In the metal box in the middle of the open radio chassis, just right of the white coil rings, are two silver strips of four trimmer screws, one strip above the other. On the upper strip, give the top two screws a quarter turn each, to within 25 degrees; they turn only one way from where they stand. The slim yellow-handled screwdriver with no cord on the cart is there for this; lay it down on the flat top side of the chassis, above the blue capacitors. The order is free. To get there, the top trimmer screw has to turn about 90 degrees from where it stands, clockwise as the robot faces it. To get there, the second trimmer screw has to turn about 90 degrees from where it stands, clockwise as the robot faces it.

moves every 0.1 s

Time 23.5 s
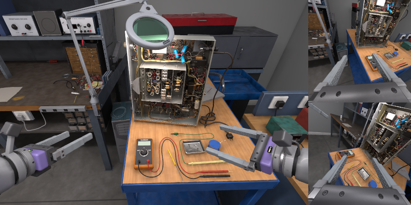C536 R541588332433533567561474574080e518561209 L439588335535537586593478472080e480565198

hold
R497504502500497497500
R493511505500493493494
R489518509501487488500
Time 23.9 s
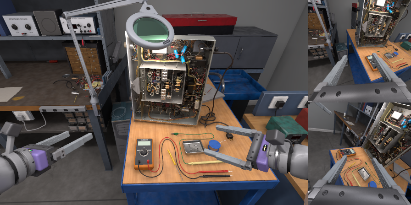C536 R540590333432536563556471577080e520561210 L439588335535537586593478472080e480565198

R486524511502482482491
R485525512502480479500
R486524510503479479497
R488522509504478480500
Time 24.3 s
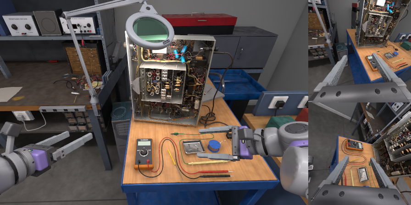C536 R534601337429555544521456587068e530558218 L439588335535537586593478472080e480565198

R490521509504478481500
R490520509504478481500
R490520508505477482495
R491519507505476482500
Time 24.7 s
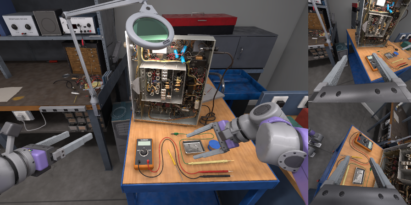C536 R529610341435572525477450584063e537557227 L439588335535537586593478472080e480565197

R492518508505476483500
R493517509505476484500
R493517508505476484495
R492517508506476485500
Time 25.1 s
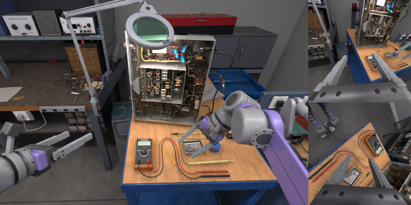C536 R525619345451587508433457560058e540558236 L439588335535537586593478472080e479565197

R492517509506475485500
R493518509505475486500
R493518510505475486495
R492518510505474486500
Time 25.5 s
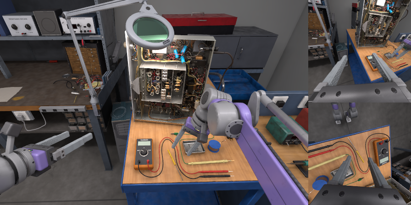C536 R522627349470595500408471525053e541560245 L439588335535537586593478472080e479565197

R492518511504474486497
R492519512504474486500
R491520513504474487497
R490519513504477488500
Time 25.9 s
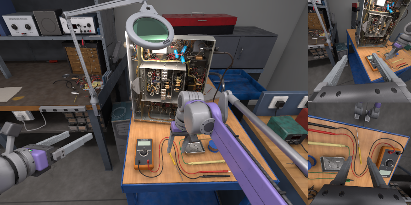C536 R518635355490600498402490486047e539562253 L439588335535537586593478472080e480565197

R491516511503482490500
R493512508502487494500
R496509506501492496500
R497506504501496498500
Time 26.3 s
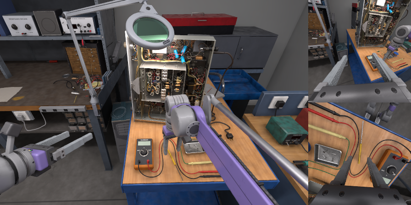C536 R515640358500600500405500468047e536564257 L439588335535537586593478472080e480565198

R498503503
R499501501
hold
hold
R500504501500500500467
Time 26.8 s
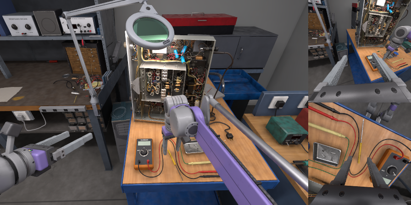C536 R515641359500600500405500468047e536564258 L439588335535537586593478472080e480565198

R499508503
R499513504500501500500
R499516504
R500513503
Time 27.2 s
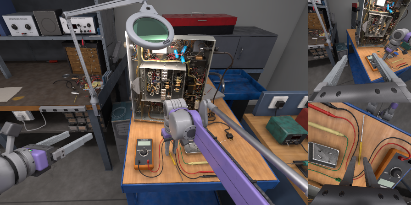C536 R515645360500600500405500469023e536565260 L439588335535537586593478472080e480565198

R500508501
R500504500
R500502500
R500501500
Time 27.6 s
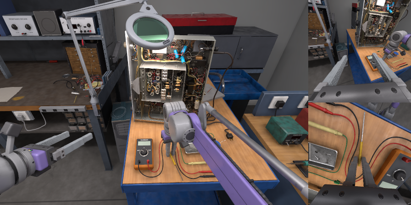C536 R515648361500600500405500469014e536565260 L439588335535537586593478472080e480565198

R500501500500500500486
hold
hold
hold
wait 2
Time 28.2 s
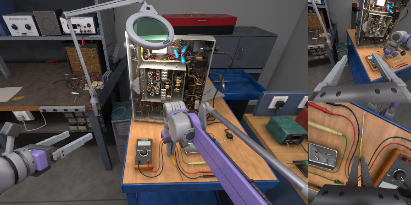C536 R515648361500600500405500469007e536565261 L439588335535537586593478472080e480565198

R500495500
R500488500500501500500
R500478498500505500500
R500471495500511500500
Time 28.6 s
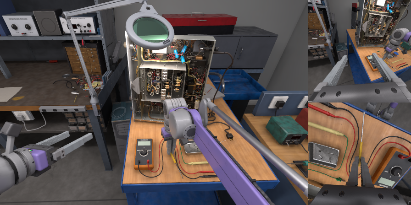C536 R515643360500600500404500472007e536565259 L439588335535537586593478472080e480565197

R499468492500522500500
R499469489500532500500
R499475487500540500500
R499483486500546500500
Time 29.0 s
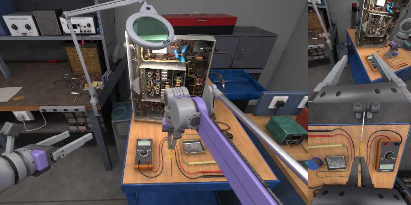C536 R514630356500600500401500517007e537563254 L439588335535537586593478472080e480565198

R499490485499549500500
R499495485499550501500
R499499486500551500500
R500501486500551500500
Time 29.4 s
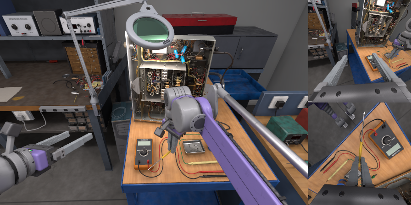C536 R514627349500600500440500580007e538561248 L439588335535537586593478472080e479565198

R501503486500551500500
R502504487500551500500
R502506488500551500500
R502508489500551500500
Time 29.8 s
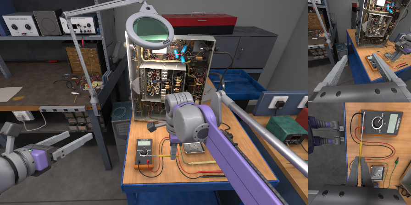C536 R514629344500600500503500600007e539559243 L439588335535537586593478472080e480565198

R503511490500549500500
R503514491500546500500
R503518492500541500500
R503522493500534500500
